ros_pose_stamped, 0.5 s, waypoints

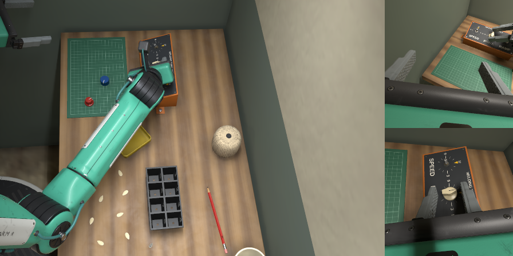R 695 -2 70, 57 58 -58, 82 -46 34, 40. L 468 208 171, 92 -10 -38, -14 -99 -7, 110. Camera 264 -571 1090, 35 31 -89, 80 -59 11
right_pose: {position: {x: 0.6948, y: -0.0021, z: 0.0696}, orientation: {x: -0.728, y: -0.512, z: -0.450, w: 0.080}}
right_gripper: {position: 0.0401}
left_pose: {position: {x: 0.4682, y: 0.2085, z: 0.1714}, orientation: {x: 0.828, y: -0.077, z: 0.555, w: 0.007}}
left_gripper: {position: 0.1100}

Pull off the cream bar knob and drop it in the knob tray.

right_pose: {position: {x: 0.6959, y: -0.0004, z: 0.0688}, orientation: {x: -0.732, y: -0.509, z: -0.446, w: 0.077}}
right_gripper: {position: 0.0001}
left_pose: {position: {x: 0.4679, y: 0.2073, z: 0.1716}, orientation: {x: 0.828, y: -0.077, z: 0.555, w: 0.007}}
